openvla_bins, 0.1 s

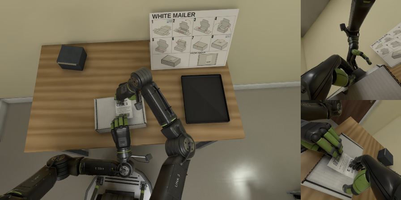R -98 7 896, 19 33 92, -98 10 16, 58, tips 15 9 124, 21 82 125, 4 82 125, -12 85 122, -28 87 109. L -119 80 867, -13 -70 70, 6 70 71, 0, tips 15 -41 123, 20 -53 125, 4 -52 125, -12 -49 121, -27 -50 110. Base. Camera 938, 0 -36 -93

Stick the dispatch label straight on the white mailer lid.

128 128 128 128 128 128 161 128 128 128 128 129 128 128 128 128 128 128 128 128 128 128 128 128 128 128 128 128 0 128 128 128 128 128 128 128 128 128 128 128 128 128 128 128 128 128 128
